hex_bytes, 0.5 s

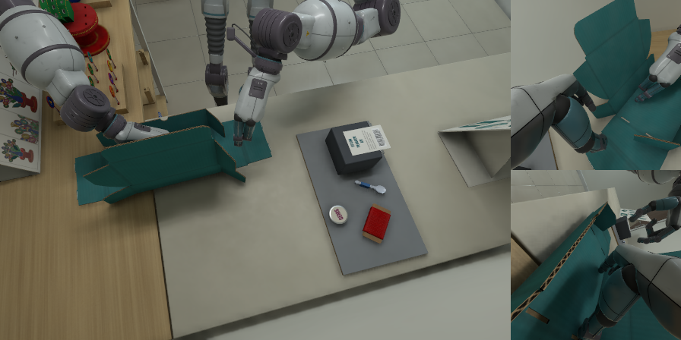R -223 795 343, 17 83 -53, 96 -3 27, 82, tips 21 -13 151, 22 124 154, 9 55 93. L -7 685 414, -14 99 -7, 18 10 98, 35, tips 22 -19 153, 22 -96 153, 8 -54 92. Base. Camera 1633, 4 92 40, 100 -4 0

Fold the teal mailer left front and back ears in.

7977DA7917CD7D582971B8008008007F47D680E8008008007A281A7DD8157F58D6B9581178278180884C7D8800800800800800800
